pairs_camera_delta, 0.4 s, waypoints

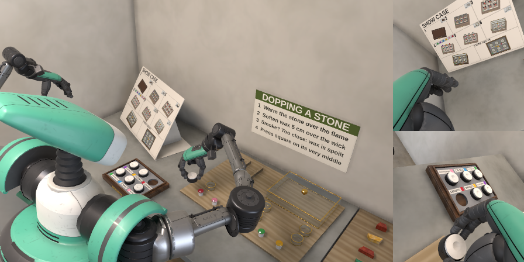R -16 163 1296, -1 84 54, -97 -14 20, 33, tips 15 22 124, 24 70 126, 6 70 126, -10 43 56, -22 42 51. L -520 -114 1305, -1 85 53, -59 42 -69, 96, tips 15 12 123, 21 -106 124, 4 -106 125, -13 -107 122, -28 -104 102. Base. Camera 932, 1 -85 -53

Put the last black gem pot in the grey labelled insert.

R: position x=-133 y=-16 z=+41 rotation rx=+0.3 ry=-14.9 rz=-9.2 grip=-14 thumb thumb_x=+1 thumb_y=+14 thumb_z=-4 index index_x=-1 index_y=-8 index_z=-2 middle middle_x=+0 middle_y=-8 middle_z=-2 ring ring_x=+0 ring_y=+0 ring_z=+0 little little_x=+1 little_y=-1 little_z=+1 | L: position x=+0 y=+0 z=+0 rotation rx=+0.0 ry=+0.0 rz=-0.1 | base forward=+0 left=+0 turn_left=+0.0
